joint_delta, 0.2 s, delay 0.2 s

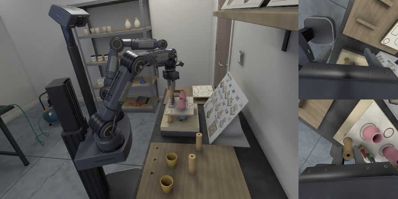R joints -36 46 4 63 -18 84 18, 487 62 206, 0 0 -100, 42 -91 0, 28. L joints -11 21 -12 77 -10 83 -91, 489 256 236, -1 -10 -99, 100 -4 0, 90. Torso joints 512. Base. Camera 249 -915 644, 7 89 -45, 98 -14 -12

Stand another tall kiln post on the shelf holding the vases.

R498500500491501509499515 B500500500
